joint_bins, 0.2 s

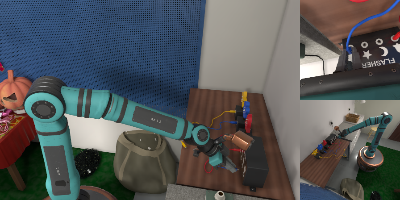R joints 6 -1 120 -42 22 54, 749 -130 71, 65 -31 -70, 43 90 0, 11. Base. Camera 287 -709 873, 18 81 -56, 97 -23 -3

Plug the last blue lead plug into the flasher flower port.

129 132 128 126 126 130 1 128 128 128
